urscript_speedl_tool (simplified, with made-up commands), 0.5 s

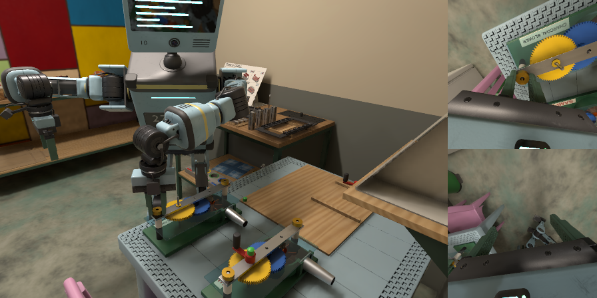R -560 377 824, 0 100 -1, -65 1 76, 110. L -176 470 642, 0 100 1, 99 0 15, 25. Base. Camera 1308, 1 40 92, 100 -2 0

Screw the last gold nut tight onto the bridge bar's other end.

right: speedl(in_tool([0.000, 0.000, 0.000, 0.00, 0.00, 0.00]), a=5)
right: rq_move(0)
left: speedl(in_tool([0.001, -0.001, 0.000, 0.01, 0.00, 2.16]), a=5)
left: rq_move(217)
set_base([0.000, 0.000, 0.000])
